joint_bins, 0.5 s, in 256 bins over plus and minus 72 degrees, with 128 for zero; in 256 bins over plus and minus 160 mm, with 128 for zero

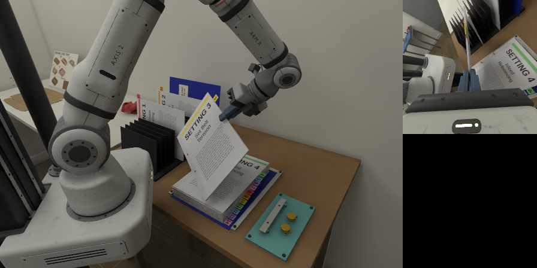R joints -11 30 109 30 82 75, 413 178 266, -64 38 -67, 77 30 -56, 3. Torso joints 583. Base. Camera 275 -510 609, 8 87 -49, 99 -14 -8

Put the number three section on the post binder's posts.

140 144 124 141 135 140 0 128 128 128 128
